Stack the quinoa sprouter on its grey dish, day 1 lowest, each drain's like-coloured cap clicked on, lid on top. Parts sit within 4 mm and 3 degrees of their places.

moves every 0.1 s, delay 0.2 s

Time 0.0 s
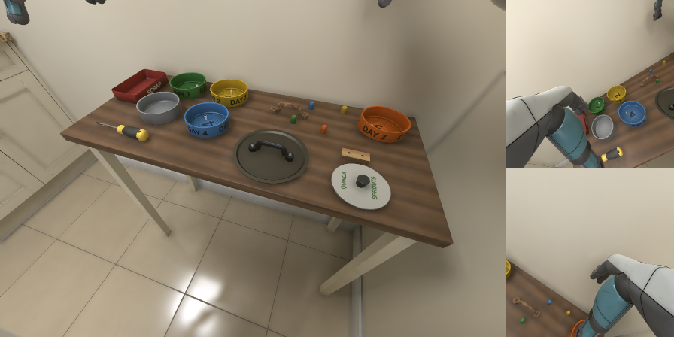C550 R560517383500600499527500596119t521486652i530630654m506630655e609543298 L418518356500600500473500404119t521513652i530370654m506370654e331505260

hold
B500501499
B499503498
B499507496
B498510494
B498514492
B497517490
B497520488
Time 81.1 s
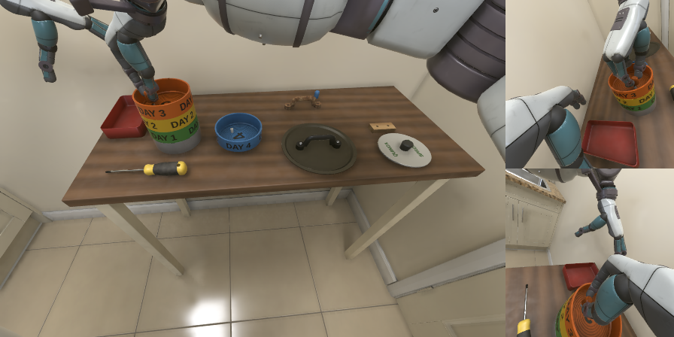C550 R438559359500600500424500566003t522541653i524573655m509556579e569518314 L396556380500600500422500437119t521530642i530354643m506354644e329530268

R499505503
R500504502e499498500
R500504500
hold
hold
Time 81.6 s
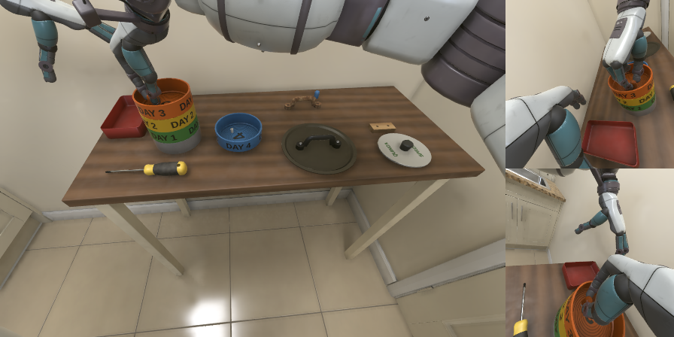C550 R437562360500600500425500566003t522541653i524573655m509556579e569519314 L396556380500600500422500437119t521530642i530354643m506354644e329530268

hold
R500501500t501505499i501495499
R500502500t501500500i500499500
R500503499t500499500i500501500
R500503499
Rt500499500i500501500
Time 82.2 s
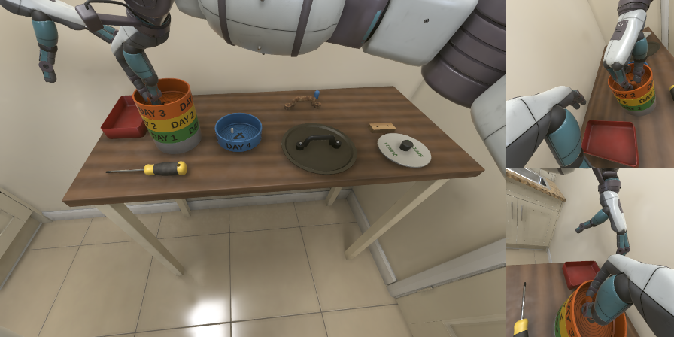C550 R437563360500600500424500566005t522540653i524574655m509556579e569519314 L396556380500600500422500437119t521530642i530354643m506354644e329530268

R500501500t500499500i500501500
Rt500496500i500504500
R500499500t500497500
R500496500t500498500i499503500m500500502
R500494500t500503500i500498500m500499514
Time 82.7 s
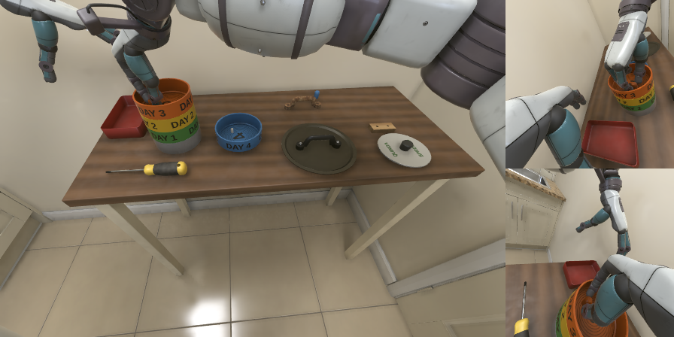C550 R437563360500600500424500566010t522536653i524579655m509556579e569520314 L396556380500600500422500437119t521530642i530354643m506354644e329530268

R500491500t500506500i500495500
R500488500
R500489500t499505500i500494500
R499493501t499504500i500495500
R499497501t500504500i501494500
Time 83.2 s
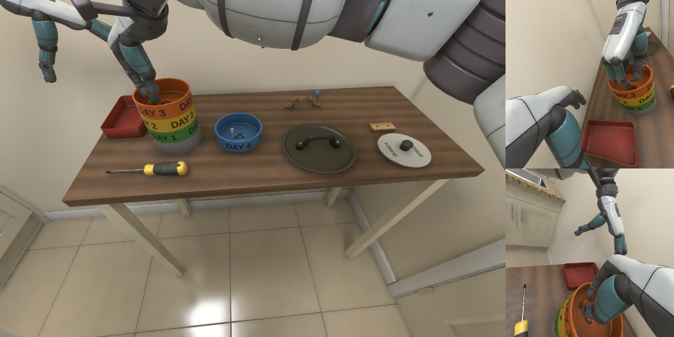C550 R437558360500600500425500566001t522543653i524573655m509555593e569518314 L396556380500600500422500437119t521530642i530354643m506354644e329530268

R499499501t500505500i501494500
R499501501t500505500i501494500
R499502500t500505500
R500504500t500501499
R500506500t501505498i501494498m500500499
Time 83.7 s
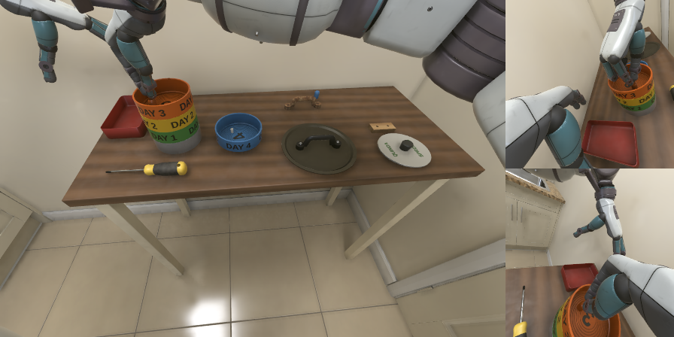C550 R437558360500600500424500566000t521548654i525566656m509555593e568517314 L396556380500600500422500437119t521530642i530354643m506354644e329530268

R500507500t500504499m500499496
R500508500t500504499
R500509500t501507498i501493498m500500496
R500512500t501511496i502489496m500500496e501502500
R500515501499500499500t501510497m500500496
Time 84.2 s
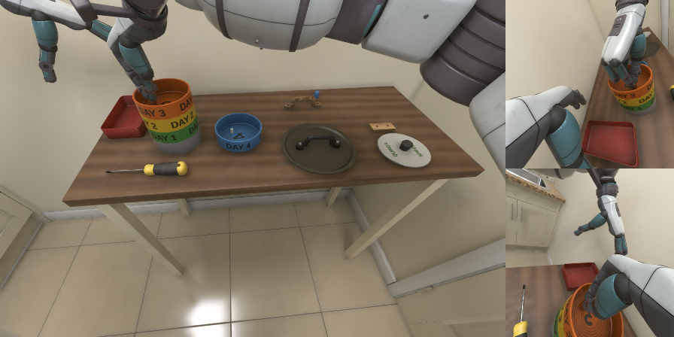C550 R437560360499600501425499566000t521550653i525565655m509554588e568519315 L396556381500600500422500437119t521530642i530354643m506354644e329530268

R500517501m500500496
R500517501m500500496
R500517501m500500496
hold
Rm500501497
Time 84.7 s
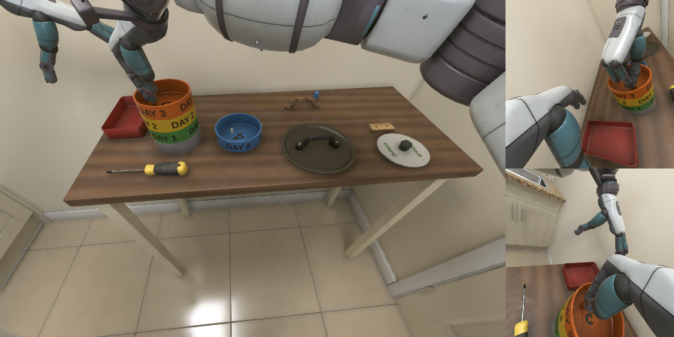C550 R437561360500600500425500566000t521551652i525566655m509554582e568519315 L396556381500600500422500437119t521530642i530354643m506354644e329530269

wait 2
R500512502
R500506502
R500494501
R502481502m500501499 L500500501
R510474505501499500500t501502499i500497499m500500502 L500495500
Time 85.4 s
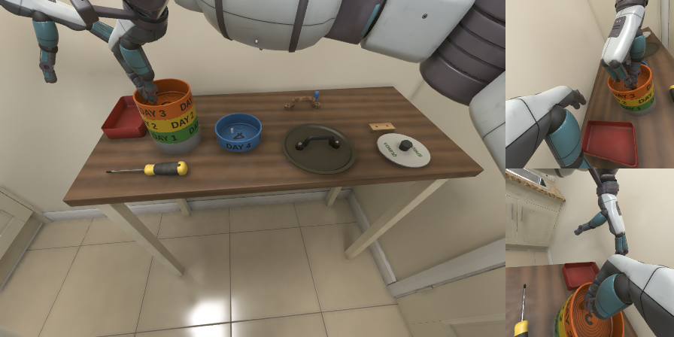C550 R437560360500600500425500566000t521550653i526565655m509555580e568518315 L396556381500600500422500437119t521530642i530354643m506354644e329530268

R521477510501498500500t501489500i498512501m500499508e514488495 L502489498
R535489517501498499500t500480500i497521500m500499509 L506480494
R545498524502497499500t500480501i497520501m500500508 L511474490500499500500
R549504526502497499500i498513499m500500503 L522472483
R549507526502497499500t500495500m500500503 L532475476500499500500
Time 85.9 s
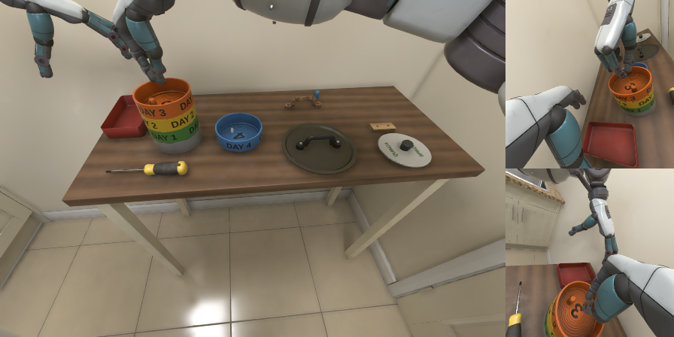C550 R448551366501600501423500564009t522537653i524578655m509555587e577515312 L398550379500600500423500437119t521530642i530354643m506354644e330528268

R548509525502497499500m500500503e531512490 L539480472500499500500
R548511525502497499500e530511489 L543487473500499500500
R549511525502497499500m500500502e528512489 L547493476500499500500
R549513525502497498500e526514489 L549498479499499500500
R548513525502497498500e521513491 L551502482499498499500
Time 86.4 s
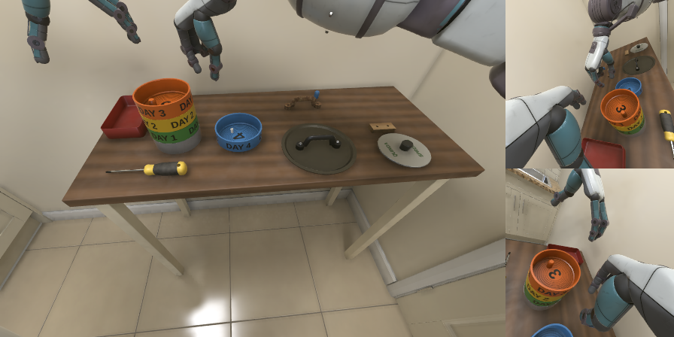C550 R473556380502600505419499559021t521529653i522587655m509555592e593523307 L417540367500600501424500435119t521530642i530354643m506354644e330524269

R548514525501497499500e520513491 L552505485e509475513
R547513525502497499500 L552508489500499499500
R547514525502498498500 L552511493500499499500
R548515525502498498500 L552513497500499499500
R548514525502497499500 L551517500500499499500
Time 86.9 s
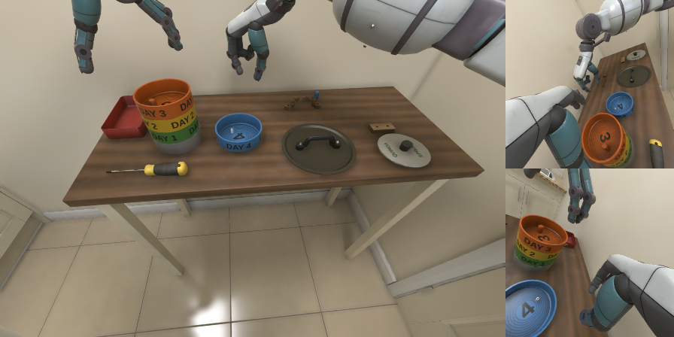C550 R499562393504600509416499554021t521529653i522587655m509555593e604530302 L444542359499600500426500433119t521530642i530354643m506354644e336508276

R548516525502497499500e511509494 L550520503500499499500
R547516525502497498500 L549524506500498499500
R547516525502497498500 L546528509e533473531
R547516524502498498500 L542532511e533480532
R546517524502498498500 L535538512501499499500e532487531
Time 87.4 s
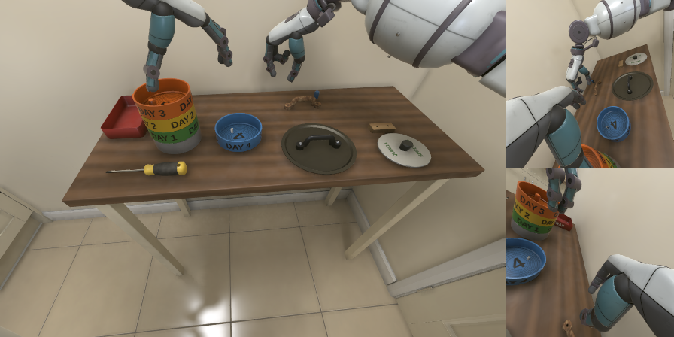C550 R524570407506599512413499549021t521529653i522587655m509555593e609536299 L471552359500600499428499431119t521530642i530354643m506354644e352488291

R544516524502497498500 L529540511e531492529
R540517521502497498500 L521540509e523499524
R534515518502498498500 L514537508e517505520
R527513514 L507531506e511508515
R520511511501499499500 L503524503e506508510
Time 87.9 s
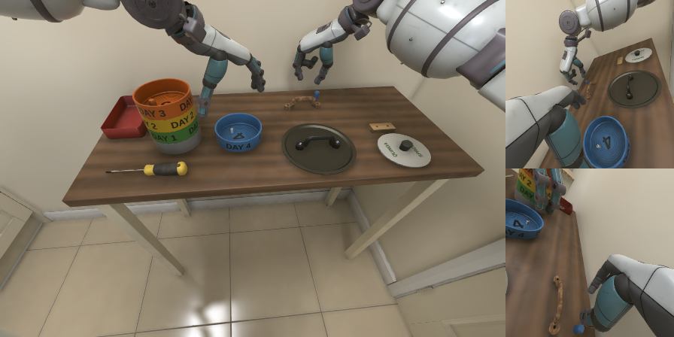C550 R549580420507598516410500544021t521529653i522587655m509555593e608541299 L487573364500600500428499430119t521530642i530354643m506354644e366484305

R513508507 L500517501
R507506503 L500510501
R503503501 L500504501
L500502500
hold
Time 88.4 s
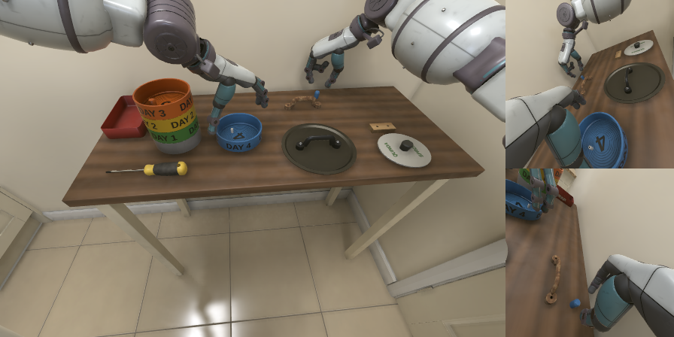C550 R555584423508598517410500543021t521529653i522587655m509555593e607542300 L488581365500600500428500430119t521530642i530354643m506354644e368487308

hold
hold
hold
L499501500
L499504499
L499508498
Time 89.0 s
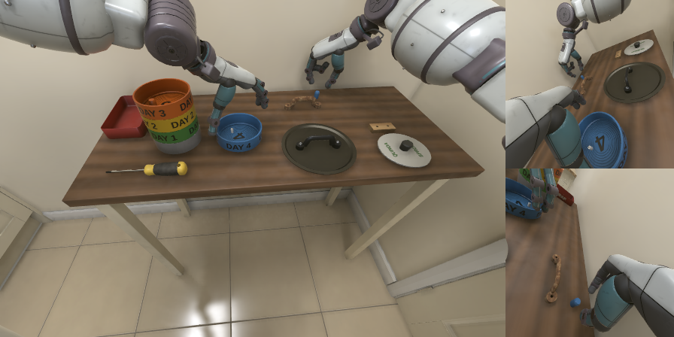C550 R556584424508598517410500543021t521529653i522587655m509555593e607542300 L488582365500600500428500430119t521530642i530354643m506354644e368487308

L499511498
L499513499
L500513500t500498501i500502502m500501502
L501511500t500495503i500506504m500505504
L501508500t500491505i500509506m500508506
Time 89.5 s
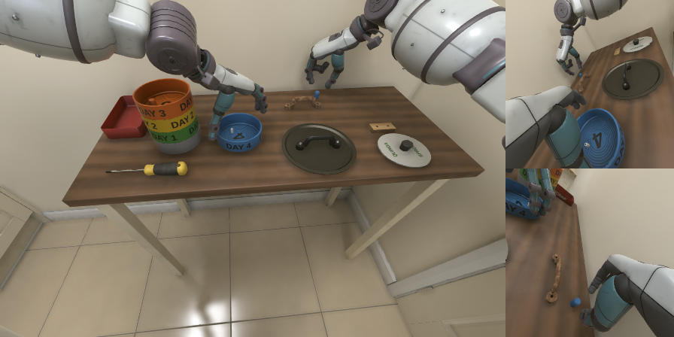C550 R556584424508598517410500543021t521529653i522587655m509555593e607542300 L488588365500600500428500430119t521530642i530354644m506354644e368489310

L500505500t500489507i500511507m500511507
L500503500t500492505i500511507m500511507
Lt500494503i500512505m500512504
Lt500503498i500503501m500511502
Lt500507495m500511501
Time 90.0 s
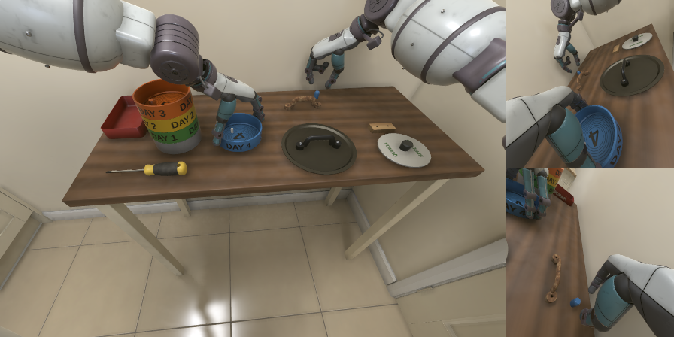C550 R556584424508598517410500543021t521529653i522587655m509555593e607542300 L488590365500600500428500430119t521520649i530365652m506367653e368490311

Lm500511500
L499502500t500495502i500503501m500499500
Lt500487506i500504502m500497500
Lt500485506m500497500
Li500503501m500501500
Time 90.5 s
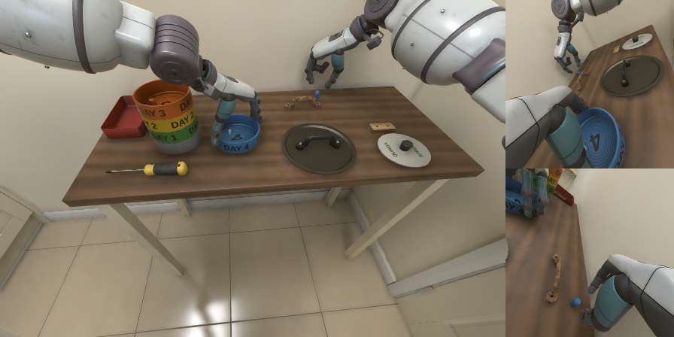C550 R556584424508598517410500543021t521529653i522587655m509555593e607542300 L488590365501600501428501430119t521526645i530372654m506377654e368490311

Lt500492502i500506502m500506501
Li500509503
hold
L500498500t499492502i500511503m500508501
L500491500
